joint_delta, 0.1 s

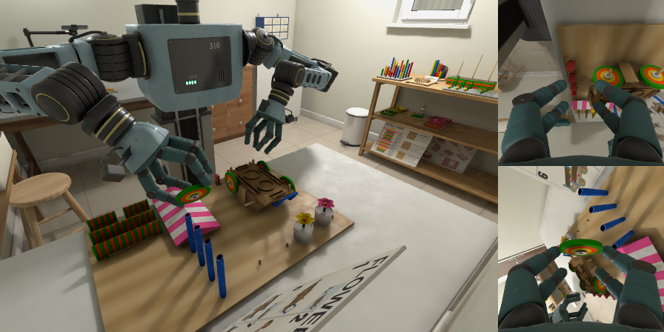R joints 83 84 -84 120 -73 49 -18, 477 -222 178, 39 58 -72, -52 -51 -69, 56, tips 18 -36 131, 19 36 131, -19 29 130, -19 -30 130. L joints 42 60 -55 144 -104 71 73, 302 61 105, 4 -53 -84, 100 -2 5, 38, tips 19 27 131, 19 -27 131, -19 -27 131, -19 27 131. Torso joints 654. Base. Camera 829 -360 429, -69 51 -51, 59 80 0

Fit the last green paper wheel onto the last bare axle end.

R497477506512505518257485t500504500i500493499m500500500r500499500 L499500499500499499499500t500500500i500500500m500500500r500499500 B500500500
